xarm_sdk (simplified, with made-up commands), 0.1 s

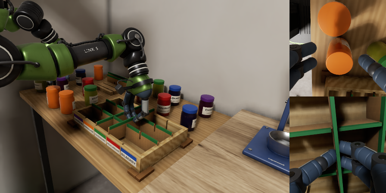R 369 -279 73, -4 12 -99, 0 99 12, 0, tips 0 -8 144, 12 7 146, -12 7 145. L 278 70 141, 0 1 -100, 100 1 0, 56, tips 0 37 145, 12 -36 146, -12 -36 147. Base. Camera -22 -689 380, 67 63 -38, 70 -71 5
right.set_servo_cartesian([368.7, -279.4, 73.1, 172.9, -2.4, -179.6])
right.set_gripper_position(0)
right.move_thumb(0.0, -7.6, 144.1)
right.move_index(11.5, 7.1, 146.0)
right.move_middle(-11.5, 7.1, 145.4)
left.set_servo_cartesian([278.0, 70.4, 140.9, 179.8, -0.3, 90.6])
left.set_gripper_position(379)
left.move_thumb(0.0, 37.1, 145.2)
left.move_index(11.5, -36.5, 146.5)
left.move_middle(-11.5, -35.8, 146.7)
base.move(0.0, 0.0, 0.0)

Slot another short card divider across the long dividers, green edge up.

right.set_servo_cartesian([368.3, -279.8, 65.8, 172.9, -2.5, -179.5])
right.set_gripper_position(1)
right.move_thumb(0.0, 14.5, 132.0)
right.move_index(11.5, -14.8, 134.0)
right.move_middle(-11.5, -12.7, 134.9)
left.set_servo_cartesian([278.2, 70.3, 140.8, 179.9, -0.3, 90.6])
left.set_gripper_position(382)
left.move_thumb(0.0, 37.0, 145.0)
left.move_index(11.5, -36.7, 146.5)
left.move_middle(-11.5, -36.8, 146.6)
base.move(0.0, -0.1, 0.0)
